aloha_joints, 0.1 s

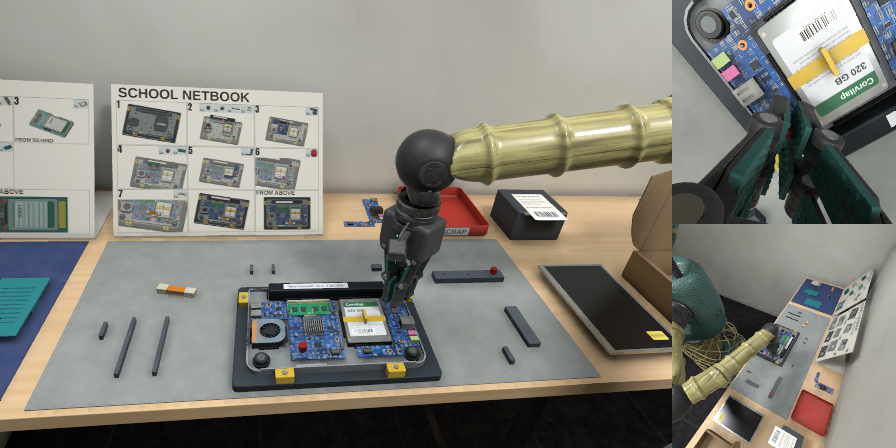R joints 109 48 69 121 -84 -77 -46, 630 -156 65, 2 1 -100, 90 44 2, 5. Torso joints 543. Camera 135 186 540, 78 -35 -52, -36 -93 8
[1.898, 0.836, 1.196, 2.108, -1.464, -1.341, -0.808, 0.04, 0.543]

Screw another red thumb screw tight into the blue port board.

[1.893, 0.832, 1.191, 2.102, -1.457, -1.340, -0.812, 0.00, 0.543]
